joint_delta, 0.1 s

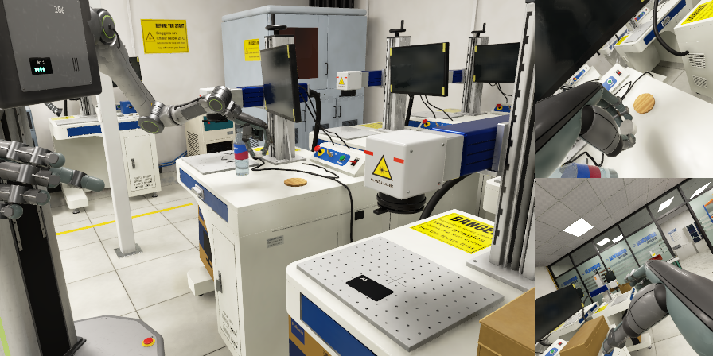R joints -12 46 124 -36 -41 137, 575 -521 1107, 95 22 -24, 31 -85 43, 114, tips 18 -13 147, 25 124 148, 5 125 149, -15 125 145, -33 123 122. L joints -2 41 116 12 -77 43, 526 527 890, 8 8 -99, -88 -46 -11, 23, tips 18 -29 148, 30 -71 150, 6 -69 149, -12 -49 67, -26 -49 61. Torso joints 824. Camera 907 -909 1236, -23 93 -29, 97 23 -3

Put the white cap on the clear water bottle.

R500500500500500499500 L482558575460402636485t503471492i496515495m500512494r500498499l500500500
